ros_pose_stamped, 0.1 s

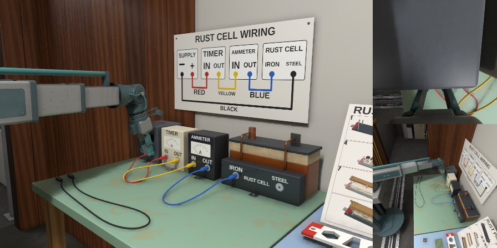R 813 190 852, 29 0 -96, -1 -100 0, 11. Camera 103 -687 1141, 71 68 -16, 69 -72 0
pose: {position: {x: 0.8128, y: 0.1902, z: 0.8519}, orientation: {x: -0.989, y: 0.003, z: -0.146, w: 0.000}}
gripper: {position: 0.0112}

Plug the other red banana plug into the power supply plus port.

pose: {position: {x: 0.8100, y: 0.1903, z: 0.8519}, orientation: {x: -0.989, y: 0.003, z: -0.145, w: 0.000}}
gripper: {position: 0.0243}
